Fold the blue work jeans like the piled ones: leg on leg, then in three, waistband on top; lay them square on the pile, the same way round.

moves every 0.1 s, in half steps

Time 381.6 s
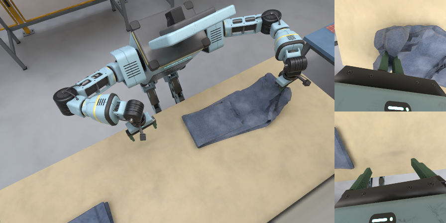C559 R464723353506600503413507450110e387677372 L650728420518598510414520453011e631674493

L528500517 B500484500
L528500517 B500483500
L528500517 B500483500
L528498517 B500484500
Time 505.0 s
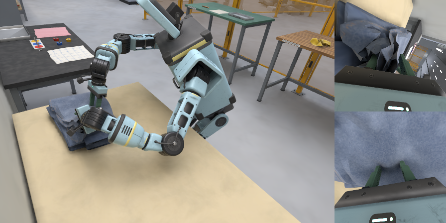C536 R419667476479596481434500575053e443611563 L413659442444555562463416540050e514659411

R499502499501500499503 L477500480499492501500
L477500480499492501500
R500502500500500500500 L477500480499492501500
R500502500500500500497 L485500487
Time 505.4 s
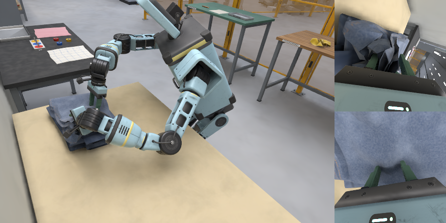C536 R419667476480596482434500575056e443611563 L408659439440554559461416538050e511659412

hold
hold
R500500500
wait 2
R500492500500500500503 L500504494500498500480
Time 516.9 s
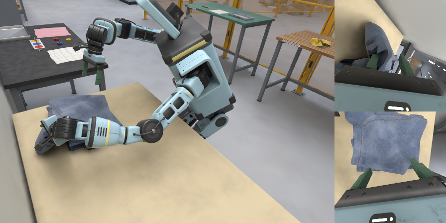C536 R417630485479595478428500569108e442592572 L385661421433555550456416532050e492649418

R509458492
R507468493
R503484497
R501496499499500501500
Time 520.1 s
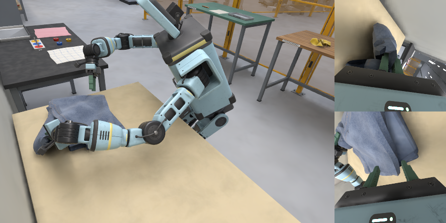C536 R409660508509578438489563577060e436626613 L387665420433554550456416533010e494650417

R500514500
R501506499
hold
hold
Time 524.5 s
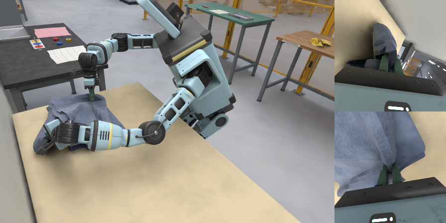C536 R411670497503598482484518597011e437616580 L387665420433554550456416533010e494650417

R498506504501500499495
hold
hold
hold
R497498506500500500500
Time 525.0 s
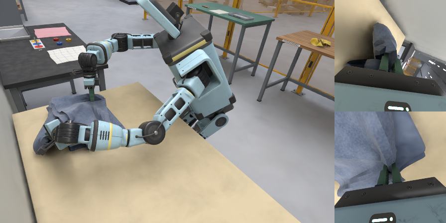C536 R411670497503598482484518597010e437616580 L387665420433554550456416533010e494650417

R495490510497500500500 L499498499
R491488519494502500500
R487488528493502498500 L500498500
R484492533493498498500e492496539 L507500502500498500500
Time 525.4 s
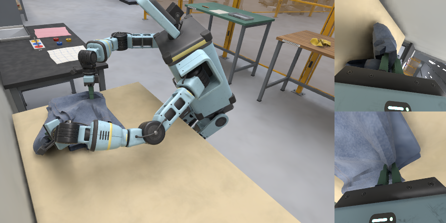C536 R410668500503598478484522596009e436616585 L387664420433554551456416533010e494650417

R484494533496494498500 L514500503499496499500
R487496531499492499500 L522500507499494499500e529522493
R492500527500490500500 L527498508497492500500
R492500527501488501500 L531500510499492499500
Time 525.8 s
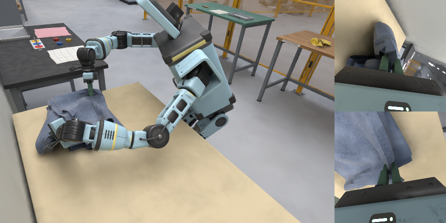C536 R407667505506597476478525594009e435615590 L391665421432556547454417532010e500654416

R490498528501488501500 L533498513500492500500
R489498526501486499500 L533500516500492500500
R489500526501486499500 L533500516499492499500
R489500526503486500500 L533500516499492499500
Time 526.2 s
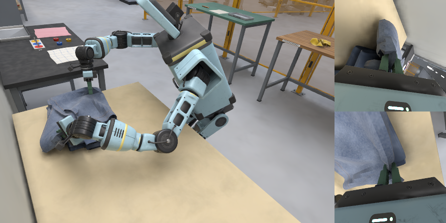C536 R406667509508597476470525592009e434616593 L397665424429556543452417530010e509658412

R489500526501486501500 L533498519499492499500
R489500526501486501500 L533498519499492499500
R487498525501486499500 L533500519500492497500
R487498525501486499500 L532500520500492497500
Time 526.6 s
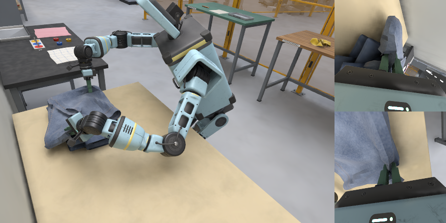C536 R403667514511597477459525588009e434617595 L405664428427557538449418527010e517659410

R486500523501488501500 L530500521500492497500
R486500523501488501500 L527500518499494499500
R488498519503490500500 L522498515499494499500
L512498508
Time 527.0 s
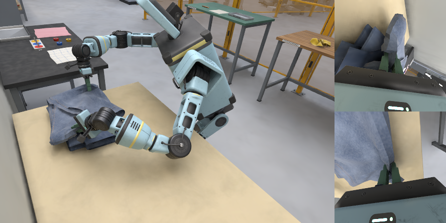C536 R401667518512597478452525584009e434617596 L410665432426558534447419525010e522660408

R498500507501498501500
R500500506
hold
hold
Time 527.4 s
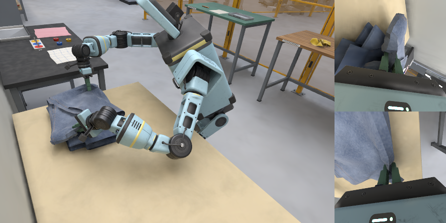C536 R401667518512597479451525583009e434617596 L411664433426559533447419525010e522660408

R494500508501498499500 L507500505500498500500
R492500512501494499500 L514500509500496500500
R491498517501490501500 L521500514500496497500
R488498519501490501500 L522498518500494497500e514506501
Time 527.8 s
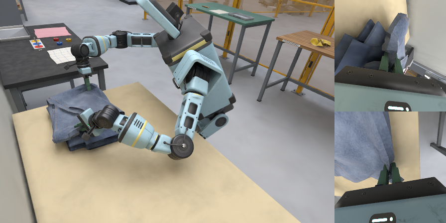C536 R400667519513597479447525581009e434617596 L413665435426559532446419524010e525660408

R483498520501488501500 L524498521499492499500
R482500522500486500500 L527500524499492499500
R482500522500486500500 L527500524500492497500
R482500522503486500500 L526500525500492497500
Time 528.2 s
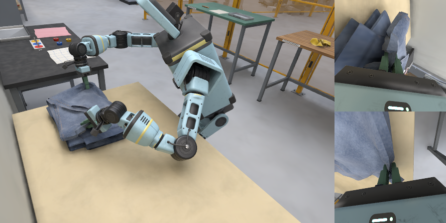C536 R397667523516597480440525576009e434617596 L418665440425560527444420521010e528661408

R483498520503488500500 L523498525500492497500
R484498518501488501500 L522498524500494497500
R485498516501490501500 L519500521499494499500
R487500515501492501500 L515500516499494499500
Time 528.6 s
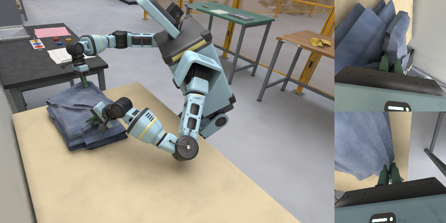C536 R394667526517597482434525570009e434617595 L422665445424561523442421518010e530662408

R487498512501492501500 L512500513
R490498509501494501500 L511500512501498499500
R494498508
hold
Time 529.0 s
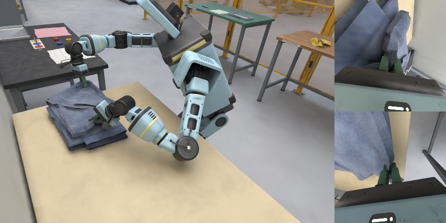C536 R392667527518597483431525568009e434617594 L424665447424561521441421517010e530663409

hold
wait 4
L499500501499500499515
L496502501499500499520
L496500501
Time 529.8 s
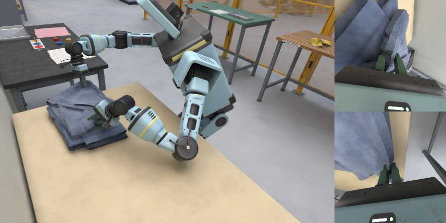C536 R392667527518597483431525568009e434617594 L424665447424562521441421517030e530663409

L494496503501500499505
hold
L497498500
L503502492500504500500
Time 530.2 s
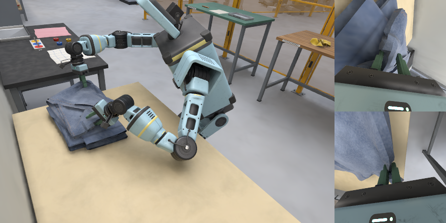C536 R392667527518597483431525568009e434617594 L423664447424562521440421517035e528663409

L512502484500508500500
L520502477500512500500
L525502471499514501500
L528502469499516499500
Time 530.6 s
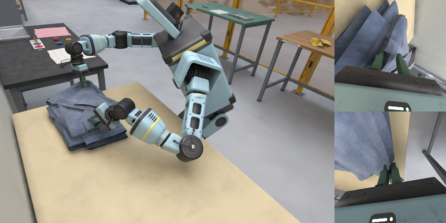C536 R392667527518597483431525568009e434617594 L426665444426562526442421521035e535659405

L531500466499518496500
L530498465499518496500
L529496466497518497500
L526490469497518494500e516474488
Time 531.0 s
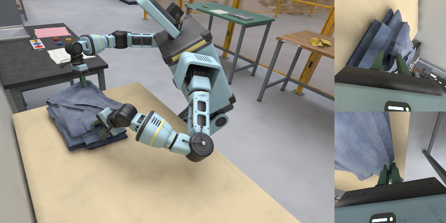C536 R392667527518597483431525568009e434617594 L433664436432564536444423530035e543651401

L525482474496518493500
L519464485493516490500
L513448499492516488500
L505432514492514488500
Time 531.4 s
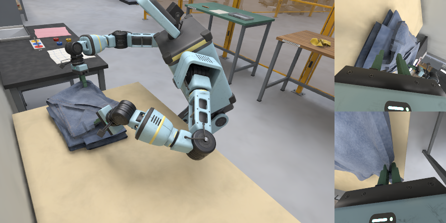C536 R392667527518597483431525568009e434617594 L437657432442570541443429540035e541645398

L500426530492510488500
L495426542492508491500
L491436549493506493500
L492450548
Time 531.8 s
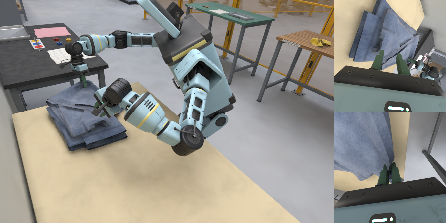C536 R392667527518597483431525568009e434617594 L437642440449576540441435548035e527640398

L494464541
L496482525
L498494510500500500500
hold
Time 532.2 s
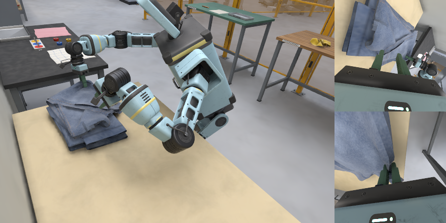C536 R392667527518597483431525568009e434617594 L436637446450577540440436548035e521640399

hold
R498504504500500500516
R498506504500500500533
R497504503
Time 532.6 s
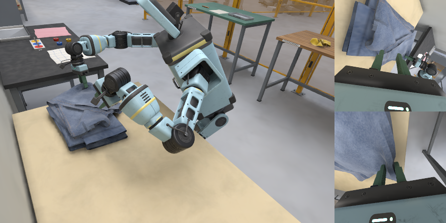C536 R392668528518597483431525568032e435617594 L436637446450577540440436548035e521640399

R499498499501500501518
R501490499
R500482500
R499474501e500480500
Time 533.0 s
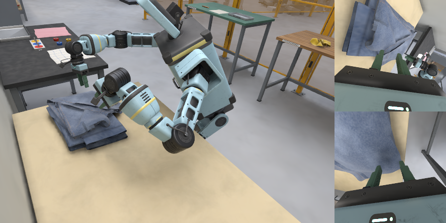C536 R392667527517597483431524568050e434616594 L436637446450577540440436548035e521640399

R499470501500500500506
R497466506
R497462506499500499503
R495458507
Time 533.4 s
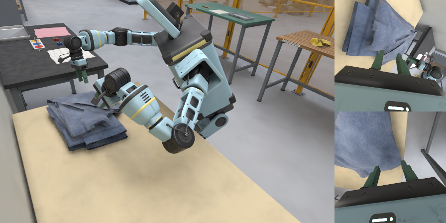C536 R391659528517597483431524568059e434612594 L436637446450577540440436548035e521640399

R495456507499498501508
R495456510494492508500
R494456514489486515509
R494458517485484519500
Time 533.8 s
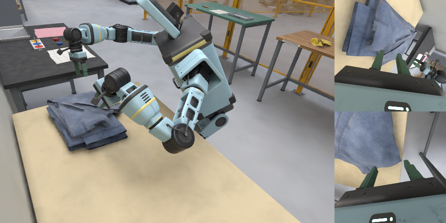C536 R390650530514597481427524564073e435608598 L436637445450577540440436548035e521640399

R495458518482482522508e504484564
R496458522482480522500
R497458527482480522508
R496462528482480522500
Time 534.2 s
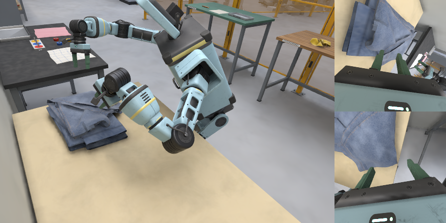C536 R389641534502595469416518550090e436606612 L436637446450577540440436548035e521640399

R497464530482480522508
R499468531483482520500
R499470531485482519506
R497474530484484518500
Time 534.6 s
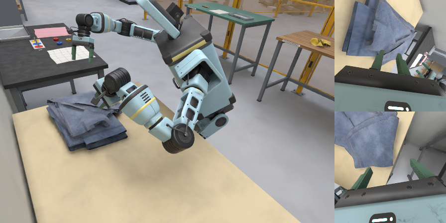C536 R388633542492589456406508534106e439607625 L436637446450577540440436548035e521640399

R499478528485486516504
R499484525488488514500
R499486523491488511500
R498492513495494507500
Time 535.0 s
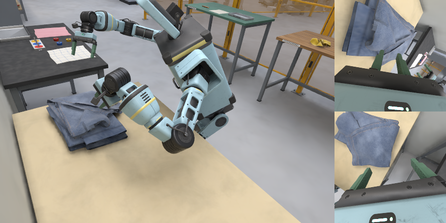C536 R388629547487584447403501525110e442609633 L436637446450577540440436548035e521640399

hold
R500500500500500500500
hold
B498500500
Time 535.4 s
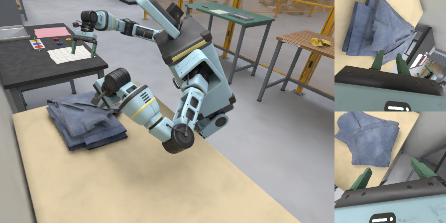C536 R388628548487583446403500524110e442610634 L436637446450577540440436548035e520640399

B490500500
B475500500
B461500500
B454500500
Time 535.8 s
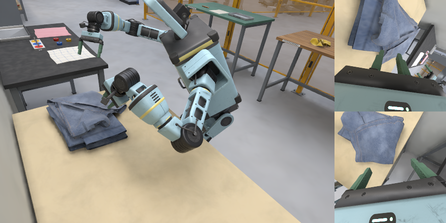C536 R399629550487583446403500524110e451610636 L447637448450577540440436548035e530640401

B457500500
B470500500
B487500500
hold
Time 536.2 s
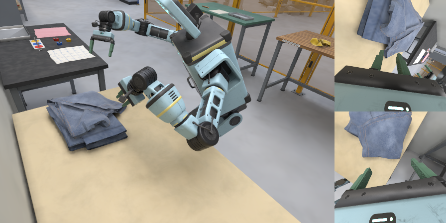C536 R411628552486583446403499524110e465610638 L459637450449576540440436548035e543640404

hold
hold
hold
hold
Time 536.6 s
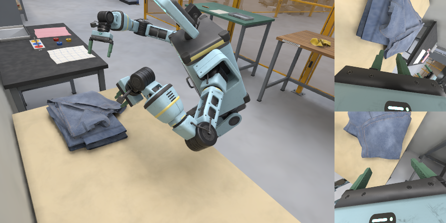C536 R410628552487583446403500524110e464610638 L458637450450577540440436548035e542640404

hold
hold
L495504510500502500503
L490508522500502500508
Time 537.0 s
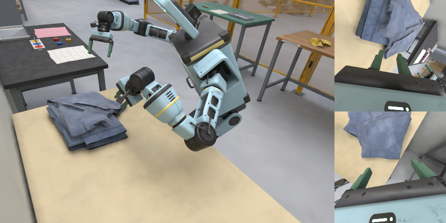C536 R410628552487583446403500524110e464610638 L458637451450577540440436548038e542640404

L484512530499502499500
L483514532499504499505
L481518533499504499500
L481522536499504499505
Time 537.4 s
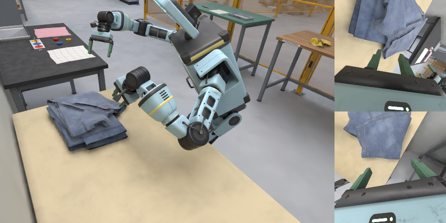C536 R410628552487583446403500524110e464610638 L454641457452578541441437550048e536643407

L478524536499506499500
L480526534499506499506
L481530533499506499500
L482532530
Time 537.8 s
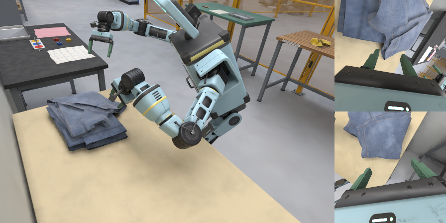C536 R410628552487583446403500524110e464609638 L450647465455579542442438553059e530646411

L480534529500504500500
L482536525500504500500
L485538522500504500500
L485540519
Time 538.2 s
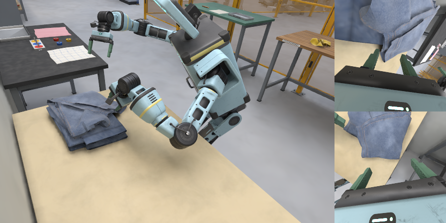C536 R410628552487583446403500524110e464610638 L445655471456579543444438555059e527650414

L486540518500502500500
L488538514500502500500
L491534511
L494528508500502500500
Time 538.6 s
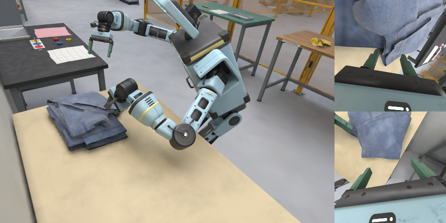C536 R410628552487583446403500524110e464610638 L443663474457579544445438556059e527654416

L497516506
hold
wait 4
L499500499
L497500500
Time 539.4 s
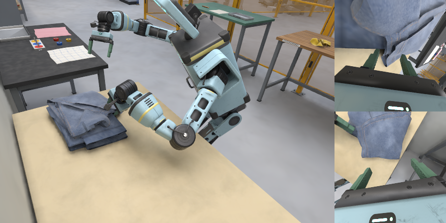C536 R410628552487583446403500524110e464610638 L443665474457579544445438556059e527654417

hold
hold
hold
L497506503
L494510505
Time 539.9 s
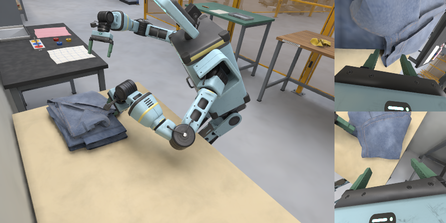C536 R410628552487583446403500524110e464610638 L442665474457579544445438556059e526655417

L493514507
L494512505
L497510506
L497510506
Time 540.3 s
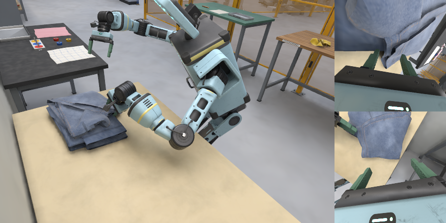C536 R410628552487583446403500524110e464610638 L441667475457579544445439556059e526656418

hold
hold
hold
L496502504496502496504
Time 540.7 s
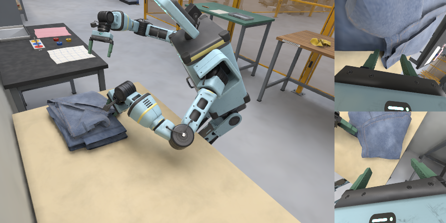C536 R410628552487583446403500524110e464610638 L441667475458580543444439557059e526656418

L494500505489504488509
L493504507482504484500
L493508507480504481505
L492510510478506479500
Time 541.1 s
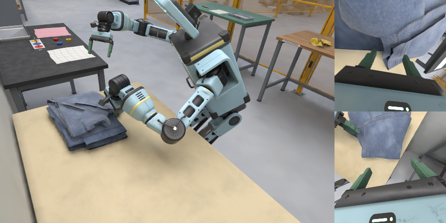C536 R410628552487583446403500524110e464610638 L440668477470589533440455566072e517651422

L492512510476506479500
L492512510476504479500
L494512508476504479500
L495512507478506482500
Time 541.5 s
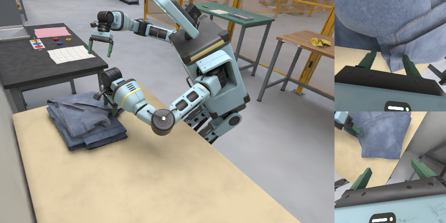C536 R410628552487583446403500524110e464610638 L438670479486598517437478574072e506646429

L497510506481504485500e471470518
L498510504485502489500e477468510
L500508503489502491492e483474508
L497506506e490484507
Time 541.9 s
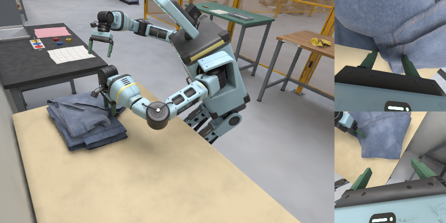C536 R410628552487583446403500524110e464610638 L438672479494600507437491577067e500640432

L495504507499500499488e494488503
L493504507
L494504505500500500490
L494506508
